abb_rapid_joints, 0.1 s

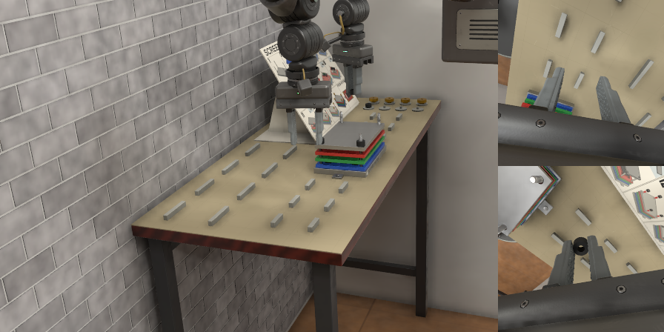R joints 96 24 -113 104 -69 0 -80, 497 -180 143, 0 0 -100, 94 -34 0, 18. L joints 103 32 -125 128 -61 -8 111, 400 235 142, 0 0 -100, 94 35 0, 44. Torso joints 803. Base. Camera -280 1343 569, 57 -75 -35, -81 -58 -9
T_ROB_R: MoveAbsJ [95.9,23.7,-113.1,104.5,-68.9,0.1,-80.2], vmax, fine, tool0;
T_ROB_R: g_MoveTo 18.4;
T_ROB_L: MoveAbsJ [102.6,31.8,-125.2,128.3,-60.7,-8.3,111.4], vmax, fine, tool0;
T_ROB_L: g_MoveTo 43.6;
Set_torso [803.1];
Set_base [0.0,0.0,0.0];

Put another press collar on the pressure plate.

T_ROB_R: MoveAbsJ [94.1,16.2,-111.2,102.7,-69.6,-0.5,-74.4], vmax, fine, tool0;
T_ROB_R: g_MoveTo 14.6;
T_ROB_L: MoveAbsJ [102.5,31.7,-125.2,128.3,-60.7,-8.4,111.4], vmax, fine, tool0;
